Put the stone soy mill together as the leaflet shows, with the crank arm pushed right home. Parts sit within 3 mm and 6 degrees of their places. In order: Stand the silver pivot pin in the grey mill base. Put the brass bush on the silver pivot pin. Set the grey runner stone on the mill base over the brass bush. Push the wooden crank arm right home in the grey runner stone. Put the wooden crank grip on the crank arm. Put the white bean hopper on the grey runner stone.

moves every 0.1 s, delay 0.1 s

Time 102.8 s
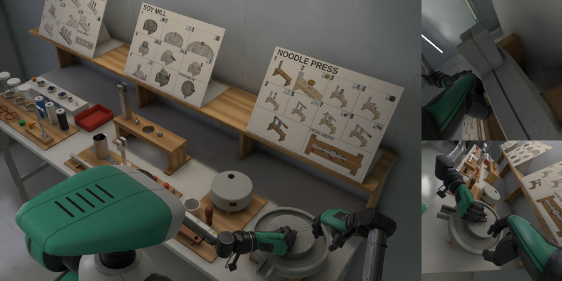C539 R582736431497600504448495585037t515521625i523572626m506573625r490540566l479539559e567709336 L563749448564514576423503564004t515467624i516441627m506455563r490457556l478458551e444728474

Lt500510500i499490499m500501504r500501503l500501503
Lt500507500i500492499m500501507r500502506l501502505
Lr500500504l500501504
Li500499500r500501503
Lm500500502r500500502l500500502
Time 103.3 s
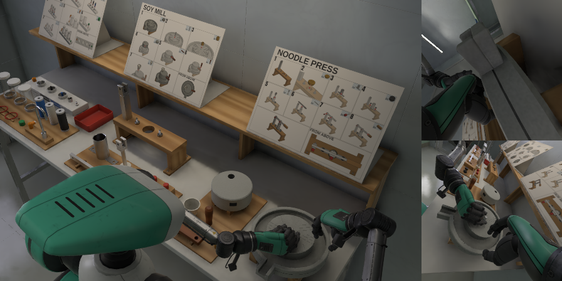C539 R582736431497600504448495585037t515521625i523572626m506573625r490540566l479539559e567709336 L563749448564514576423503564017t515476624i515430625m507457570r490459562l479460556e444728474

L499495499i500501500m500500502r500500502
L497486496m500500502r500500502l500500502
L493478497498499500500m500500502r500500502
L490475501495497502500m500500502
L488478507491494503500r500500501e497485507
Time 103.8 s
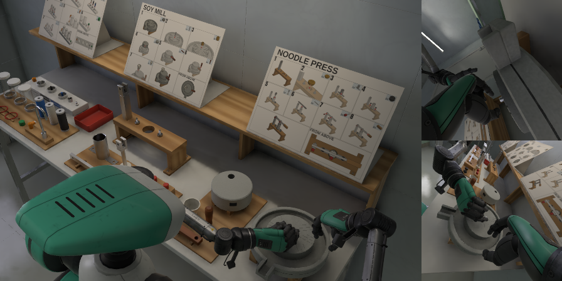C539 R583736431497600504448495585037t515521625i523572626m506573625r490540566l479539559e567709336 L561743447563516576423504563018t515476624i515430626m507457573r490459565l478460559e443726475

L486485512488492505500l501501501
L485488515486491506500
L485489515485490506500
L486490515485490505500
L486490516485490505500
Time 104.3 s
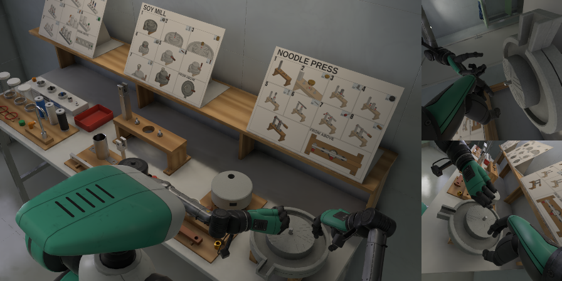C539 R582736431497600504448495585037t515521625i523572626m506573625r490540566l479539559e567709336 L553736454549540578413510549018t515476624i515431626m507457574r490459566l479461560e440720478

L486490517485490506500
L486490516485491506500
L486490516485491506500
L486490516485490505500e494491504
L486490517484490505500
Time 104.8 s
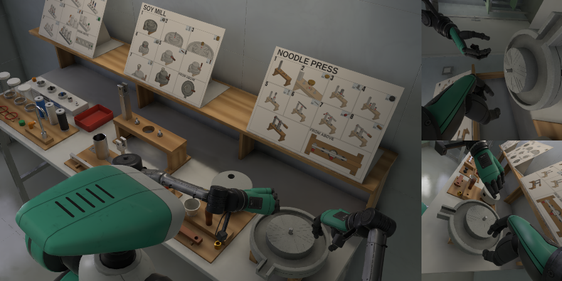C539 R582736431497600504448495585037t515521625i523572626m506573625r490540566l479539559e567709336 L545732462530565570405512530018t515476624i515431626m507457574r490459566l479461560e437718481

L485490518484491505500
L484491518484491505500
L484490519484491504500
L483490519484492503500
L481491519484492503500
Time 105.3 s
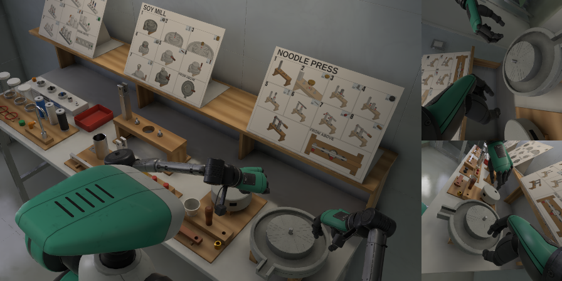C539 R583736431497600504448495585037t515521625i523572626m506573625r490540566l479539559e567709336 L536728471514585551401510511018t515476624i515431626m507457574r490459566l479461560e432715483

R493499502500499500500 L480491520484492502500
R482500506500498500500 L480491521483492502500
R469501510500497500500 L480491521483492501500
R457502514500496500500 L479491521483492500500
R450502517500495500500 L478492521483493499500
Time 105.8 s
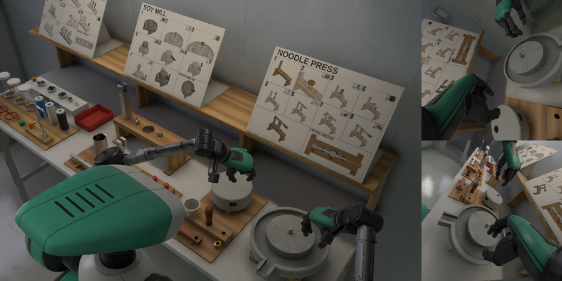C539 R573736434497600504445495583037t515521625i523572626m506573625r490540566l479539559e567710336 L525724481506597524401508494018t515476624i515431626m507457574r490459566l479461560e424715485

R448503517500494500500 L477492521483493499500e479500504
R448502517500494500500 L477492522483493498500
R447502517500495500500e501501516 L477492521483493497500
R447502518500495500500e501500519 L477493520483494496500
R447502517500495501500 L476494520483494496500
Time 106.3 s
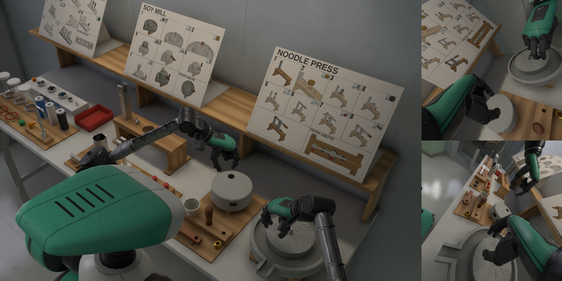C539 R545737443497600503437496577037t515521625i523572626m506573625r490540566l479539559e567711342 L513720491509599494403508479018t515476624i515431626m507457574r490459566l479461560e413716487

R448503517500495501500 L476495521483493496500
R448502518501495500500 L476494521484493496500
R449506517501495500500 L476494520484494495500
R451512515500495500500e495504529 L476495520483494495500
R460521513500496501500e495506523 L476495520483494495500
